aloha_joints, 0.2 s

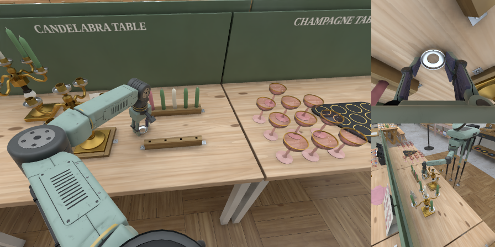R joints -34 93 100 82 96 78 102, 851 -39 754, 17 9 -98, -49 87 0, 56. Torso joints 620. Base. Camera 232 -30 1353, 67 -26 -70, -36 -93 0
[-0.601, 1.628, 1.749, 1.434, 1.679, 1.361, 1.774, 0.47, 0.620, 0.000, 0.000, 0.000]

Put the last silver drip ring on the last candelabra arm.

[-0.602, 1.635, 1.743, 1.436, 1.673, 1.367, 1.776, 0.44, 0.620, 0.000, 0.000, 0.000]
